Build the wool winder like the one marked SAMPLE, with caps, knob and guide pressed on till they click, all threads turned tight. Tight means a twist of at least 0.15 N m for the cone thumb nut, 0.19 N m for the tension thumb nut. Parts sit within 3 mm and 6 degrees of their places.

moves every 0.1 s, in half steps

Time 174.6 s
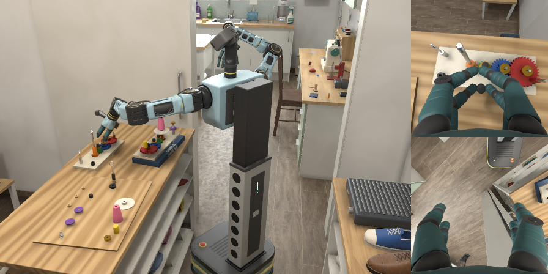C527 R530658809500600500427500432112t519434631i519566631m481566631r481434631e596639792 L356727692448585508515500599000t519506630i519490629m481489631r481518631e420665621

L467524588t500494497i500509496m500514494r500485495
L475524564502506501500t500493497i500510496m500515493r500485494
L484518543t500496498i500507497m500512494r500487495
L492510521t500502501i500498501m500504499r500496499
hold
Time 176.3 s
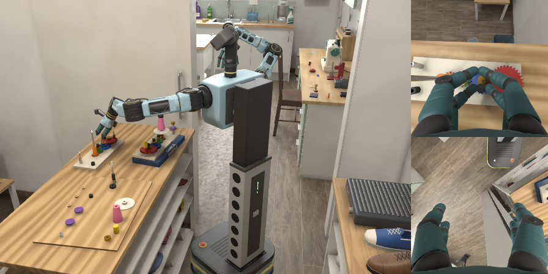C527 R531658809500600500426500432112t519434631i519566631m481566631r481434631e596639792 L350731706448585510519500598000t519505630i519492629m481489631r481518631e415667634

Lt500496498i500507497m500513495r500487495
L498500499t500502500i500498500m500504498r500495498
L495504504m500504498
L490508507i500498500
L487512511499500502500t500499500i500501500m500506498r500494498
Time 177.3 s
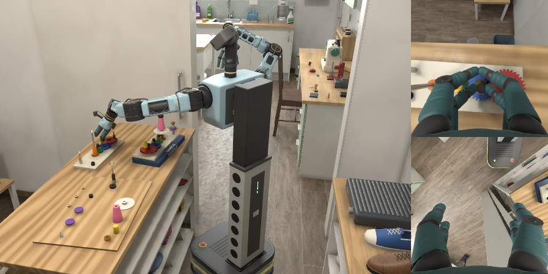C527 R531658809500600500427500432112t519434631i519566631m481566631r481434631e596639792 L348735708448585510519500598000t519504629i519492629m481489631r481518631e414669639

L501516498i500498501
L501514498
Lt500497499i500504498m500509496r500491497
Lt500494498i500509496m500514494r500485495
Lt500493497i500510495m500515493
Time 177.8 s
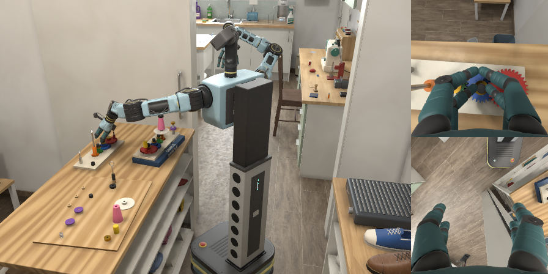C527 R531658809500600500426500432112t519434631i519566631m481566631r481434631e596639792 L348737708448585510519500598000t519504629i519492629m481490631r481518631e414670639

Lt500496498i500507497m500512494r500487495
Lt500502501i500498501m500504499r500495499
hold
Li500498501r500495499
Lm500505498
Lt500496498i500506497m500511495r500489496
Lt500493496i500510495m500515493r500485494
Lt500494497
Lt500501499i500503498m500508496r500490496
Lt500514502i500490502m500494500r500501500
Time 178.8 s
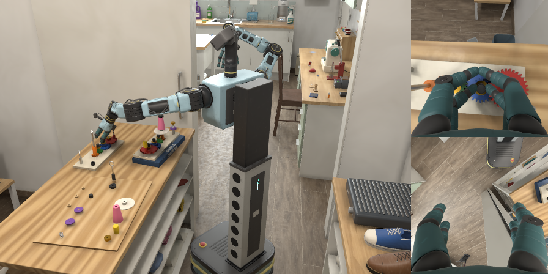C527 R531658809500600500427500432112t519434631i519566631m481566631r481434631e596639792 L348737708448585510519500598000t519506629i519492628m481489630r481518630e414670639

Lt500522503i500481503m500484501r500509501
Lt500521502i500480503m500483501r500510501
L501492498m500486500r500511500
L504480498t500505500m500493500r500505500
L504458498
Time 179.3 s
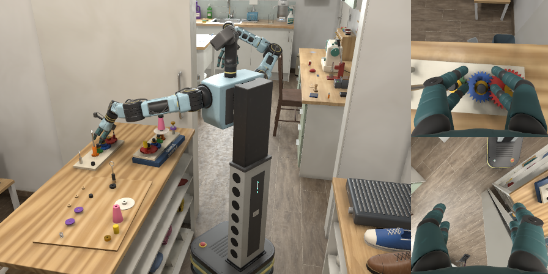C527 R530658809500600500427500432112t519434631i519566631m481566631r481434631e596639792 L348736708448585510519500598039t519528631i519473631m481472631r481529631e414670639

L505438494i500499500
L507412480500498500500r500499500
L513396465500496500500
L520392445500492500500
L526396427500490500500
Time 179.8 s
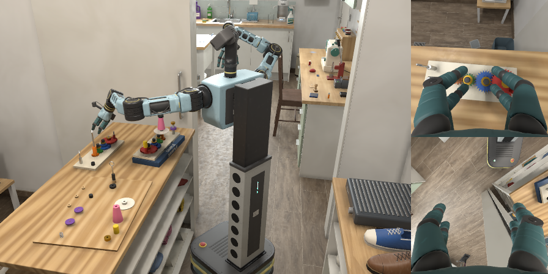C527 R531658809500600500427500432112t519434631i519566631m481566631r481434631e596639792 L350717702448585509516500599039t519528631i519472631m481472631r481528631e416665632

L532422407500488500500
L536452390498486499500
L536486377498484499500
L536510370498482499500
L533526368498482499500e565500411
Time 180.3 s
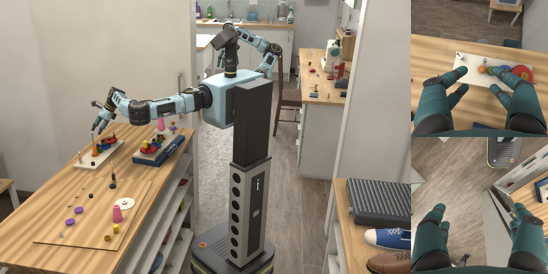C527 R531658809500600500426500432112t519434631i519566631m481566631r481434631e596639792 L357711678447585503506500600039t519528631i519472631m481472631r481528631e425662613

L531534367498482499500e571502418
Re497504500 L529538367500482500500e575502426
L527538366500482500500e575498431
L524540366500482500500e574498440
L521540367500482497500
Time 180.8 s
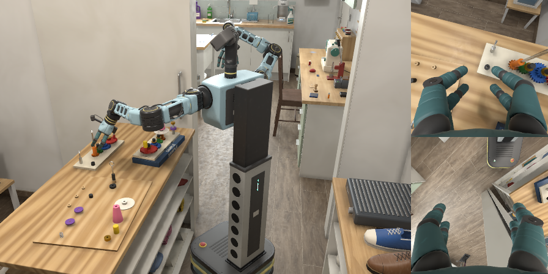C527 R530658809500600500427500432112t519434631i519566631m481566631r481434631e596639792 L362718653447584497494500600039t519528631i519472631m481472631r481528631e441662598

L517540366498482499500
L514538366500484500500
L510538366500484500500e563494469
L507538366500484500500e556500474
L504538366500482500500
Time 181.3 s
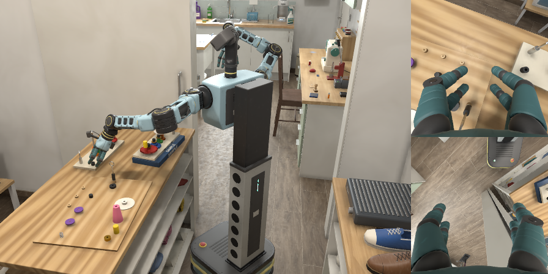C527 R531658809500600500426500432112t519434631i519566631m481566631r481434631e596639792 L364726625448585491483500598039t519528631i519472631m481472631r481528631e455661590

L501540367500482500500
L499542370498482499500
L497544376497484500500
L496544390499486502500e504508498
L496544408499488502500e498514499
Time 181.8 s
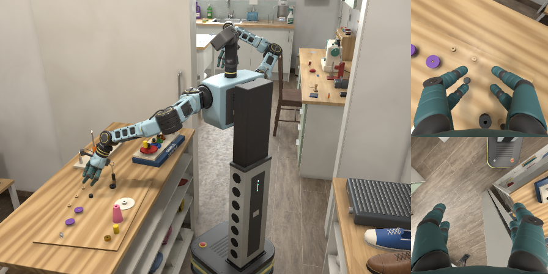C527 R530658809500600500426500432112t519434631i519566631m481566631r481434631e596639792 L363737597449585484470500595039t519528631i519472631m481472631r481528631e460661588

L497536433
L498528456
L499516477500498500500
L502506491500498500500
hold
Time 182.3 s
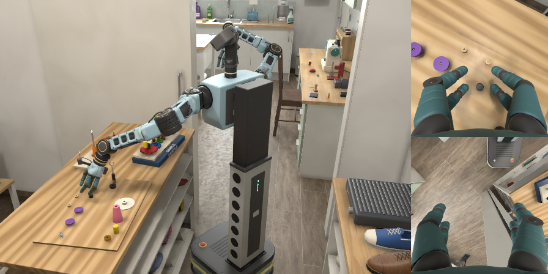C527 R530658808500600500426500432112t519434631i519566631m481566631r481434631e596639792 L363742589450585483467500595039t519528631i519472631m481472631r481528631e459662589

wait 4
L502500501
hold
hold
L502498501
hold
hold
L503506500t500494500i500505500m500505500r500495500
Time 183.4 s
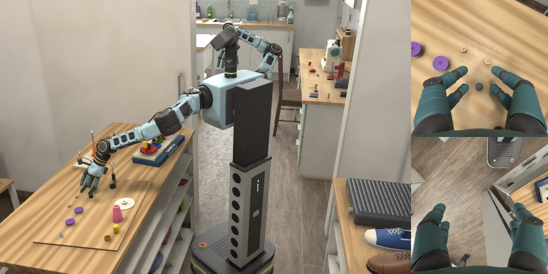C527 R530658809500600500426500432112t519434631i519566631m481566631r481434631e596639792 L363742590450585482467500594039t519528631i519472631m481472631r481528631e459662589

L503516500
L503528500t500494500i500505500m500505500r500495500
L503534500t500494500i500505500m500505500r500495500
L503532500t500494500i500505500m500505500r500495500
L503524500t500494500i500505500m500505500r500495500
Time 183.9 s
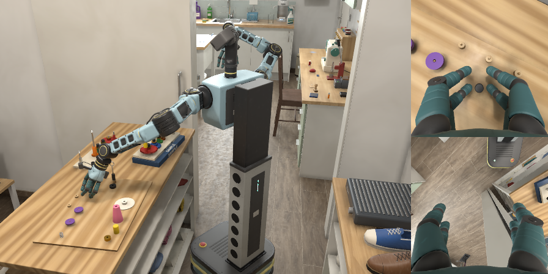C527 R530658809500600500426500432112t519434631i519566631m481566631r481434631e596639792 L363748590450585483467500594022t519518631i519480631m481479631r481520631e456663589

L503514500t500494500i500505500m500505500r500495500
Lt500494500i500505500m500505500r500495500
Lt500494500i500505500m500505500r500495500
L503498500500498500500t500494500i500505500m500505500r500495500
Lt500494500i500505500m500501500r500499500
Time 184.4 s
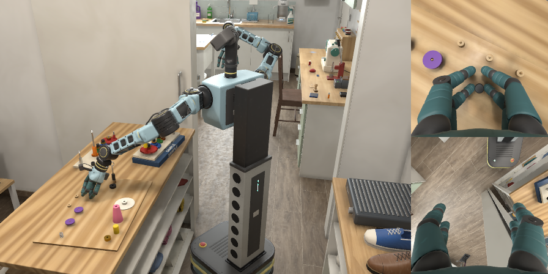C527 R530658809500600500426500432112t519434631i519566631m481566631r481434631e596639792 L363749590450585482467500594006t519509631i519486631m481484632r481515632e456664590

L501498498500500500500t500494500i500505500
Li500505500
L501498498500500500500i500505500
Li500505500
Lt500498499i500502499m500502499r500498499
L502492501t500495497i500506497m500507497r500493497
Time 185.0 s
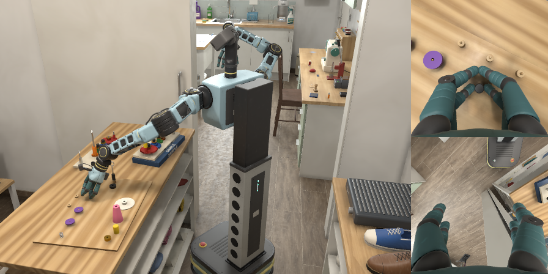C527 R530658809500600500426500432112t519434631i519566631m481566631r481434631e596639792 L363749590450585482467500594000t519505632i519491632m481484631r481516631e455664590

L502484501t500495498i500505497m500507498r500494498
L503474500m500506498r500494498
L503466500e518496493
L503466500e518496493
L503472500e514496495
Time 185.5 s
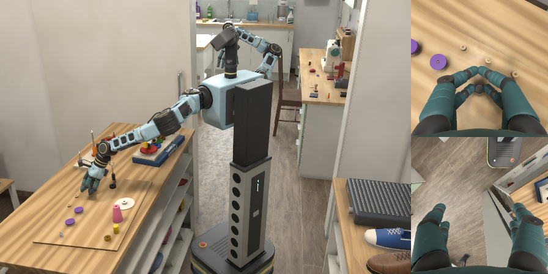C527 R530658809500600500426500432112t519434631i519566631m481566631r481434631e596639792 L363744590450585482467500594000t519504631i519491631m481485631r481515631e458663589

L503482500e507496498
Lt500497498i500505498e503500500
Li500504498
hold
hold
L502490507500502500500t500498499
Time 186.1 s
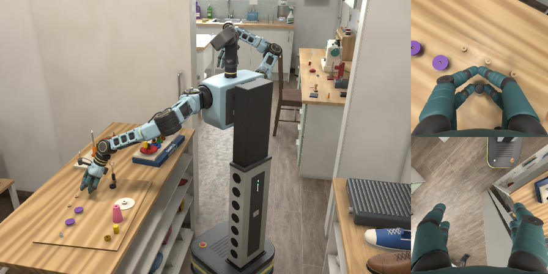C527 R530658809500600500427500432112t519434631i519566631m481566631r481434631e596639792 L363742590450585482467500594000t519504631i519491631m481485631r481515631e458663589

L503482520
L506468542500504500500
L507458565500504500500
L509452589500506500500
L509450606500508500500e493498502
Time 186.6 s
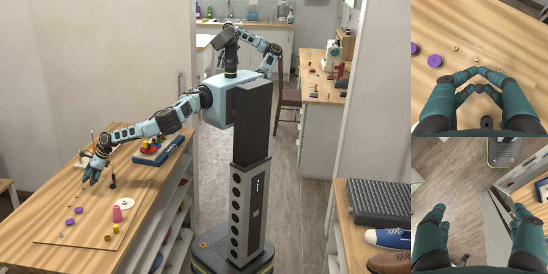C527 R530658808500600500426500432112t519434631i519566631m481566631r481434631e596639792 L363736599450585483469500595000t519504631i519491631m481485631r481515631e459661588

L507456619502508501500e484504505
L505460625502508501500
L502466628500508500500
L502468628500510500500
L499468629500510500500i500503498
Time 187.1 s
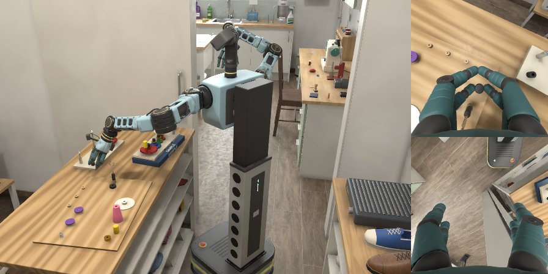C527 R530658809500600500426500432112t519434631i519566631m481566631r481434631e596639792 L364728625449585486475500597000t519504631i519491631m481485631r481515631e453661591

L498468628500510500500
L495468628500508500500t500498499
L492468628502510501500
L489468629502510501500
L488468628502510501500
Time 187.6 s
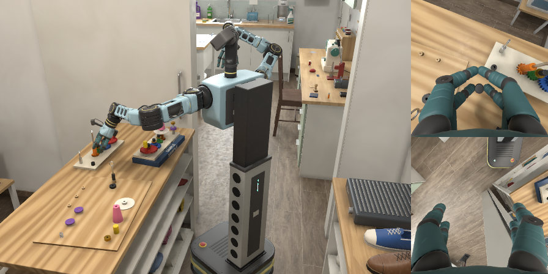C527 R530658809500600500427500432112t519434631i519566631m481566631r481434631e596639792 L362722652448585490481500598000t519504631i519491630m481485631r481515631e438662600

L485468628500508500500
L483468627500508500500
L481470627500510500500
L480478625502510501500
L477492622502510501500
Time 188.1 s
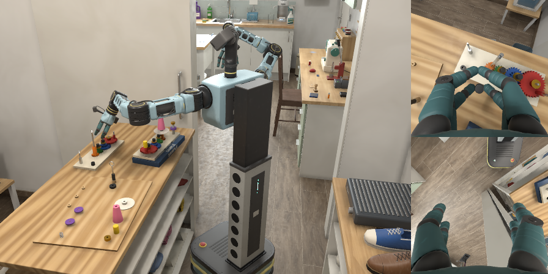C527 R530658809500600500427500432112t519434631i519566631m481566631r481434631e596639792 L358716679448585493488501599000t519504631i519491630m481485631r481515631e423663616

L477508619502508501500e448502601
L473528617502508501500e453502607
L473544614502508501500
L471552610500508503500
L470554605500508503500
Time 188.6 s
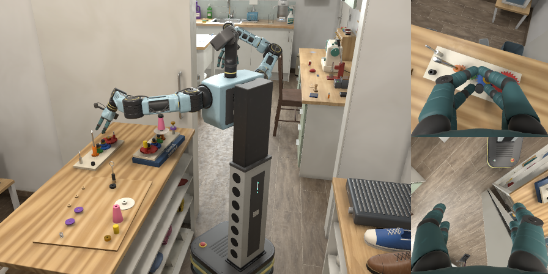C527 R530658809500600500426500432112t519434631i519566631m481566631r481434631e596639792 L352722704448585496493500600000t519504631i519491630m481485631r481515631e414664638

L473550594502508501500
L476544579502508501500
L483532557
L490522537
L494512518
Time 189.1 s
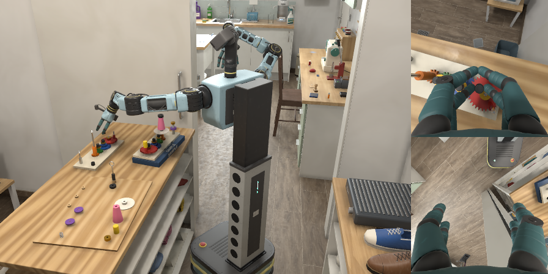C527 R531658809500600500427500432112t519434631i519566631m481566631r481434631e596639792 L347730720447585498497500600000t519504631i519491630m481485631r481515631e413668655

hold
hold
hold
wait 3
L501498496
hold
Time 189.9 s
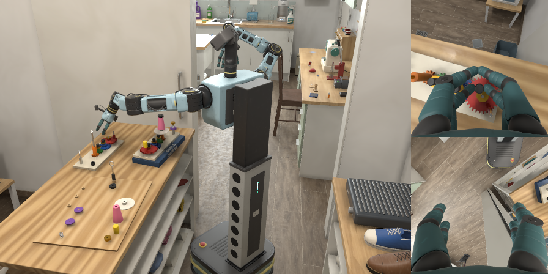C527 R531658809500600500426500432112t519434631i519566631m481566631r481434631e596639792 L346731721447585499497500600000t519504631i519491630m481485631r481515631e413669657

hold
hold
L507500500
L515504503
L524508508
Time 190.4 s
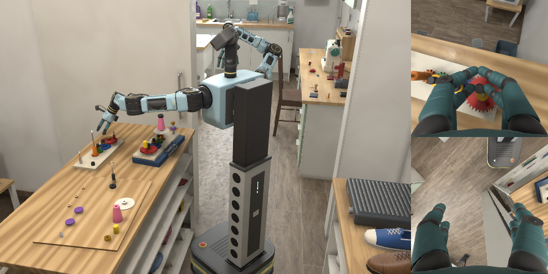C527 R531658809500600500426500432112t519434631i519566631m481566631r481434631e596639792 L347732722447585499497500600000t519504631i519491630m481485631r481515631e413669656

L530510510
L527512510
L520512507
L510510503
L506510499
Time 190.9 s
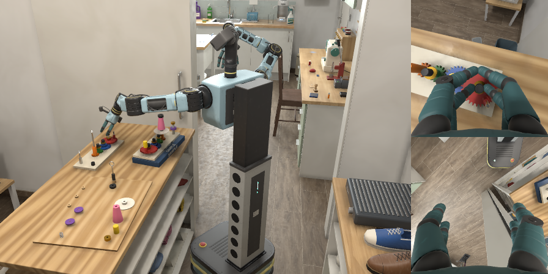C527 R531658809500600500427500432112t519434631i519566631m481566631r481434631e596639792 L351734724447585499497500600000t519504631i519491630m481485631r481515631e413670657

L504512498
L501514498
L501514498
L501514498
hold
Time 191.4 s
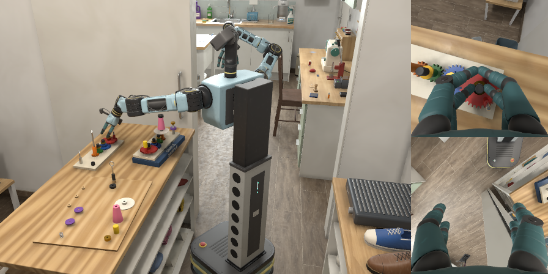C527 R531658809500600500427500432112t519434631i519566631m481566631r481434631e596639792 L351737724447585499497500600000t519504631i519491630m481485631r481515631e413671657

hold
hold
L501500498500502500500t500499499i500503499
Lt500506500i500497500m500500499r500499499
Lt500518501i500486501m500492500r500508500
L501498498500500500500t500526501i500479501m500486500r500514500
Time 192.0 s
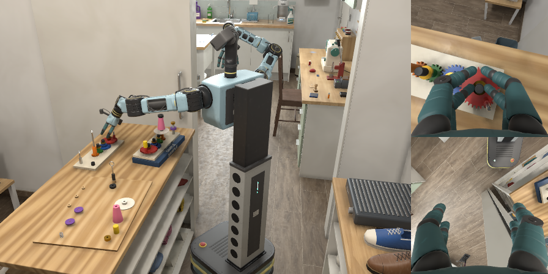C527 R531658809500600500426500432112t519434631i519566631m481566631r481434631e596639792 L352738724447585499498500600013t519514631i519485631m481482631r481518631e413671657

L502492497i500481500m500486500r500514500
L502482494500498500500i500488500
L506466482500494500500m500496500
L509454467500490500500
L517446440500484503500
